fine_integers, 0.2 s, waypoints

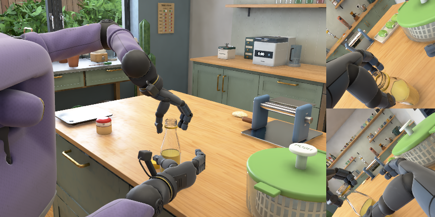R 498 165 133, -23 97 -5, 97 23 0, 83, tips 17 -12 104, 26 92 106, 7 92 106. L 474 276 174, -1 0 -100, -83 -56 1, 56, tips 17 -4 106, 26 -76 106, 7 -76 106. Camera 530 -578 480, -9 95 -29, 100 9 1
49831,16535,13317,-10690,-13464,-10180,8260,1659,-1163,10393,2632,9204,10635,718,9204,10635,47392,27635,17390,27683,-14685,-95,5622,1682,-448,10550,2632,-7630,10619,718,-7630,10619

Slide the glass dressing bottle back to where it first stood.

49857,16548,13290,-10696,-13462,-10175,8260,1665,-1158,10422,2632,9276,10627,718,9276,10577,47496,27637,17438,27678,-14690,-89,4359,1682,-1348,10550,2632,-6730,10619,718,-6730,10619
